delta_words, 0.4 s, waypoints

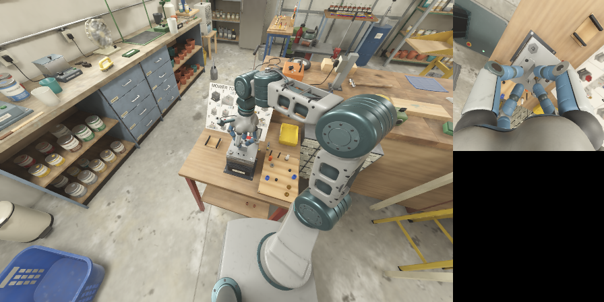R 69 506 441, 0 100 1, 43 0 90, 33, tips 0 -26 157, 26 0 158, 0 26 158, -26 0 157. Base. Camera 748, 0 80 60, 100 0 0

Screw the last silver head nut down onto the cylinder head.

R right 112 down 30 away 8 ccw 29 open 2t500499500i501500500m500501500r499500500 B500500500
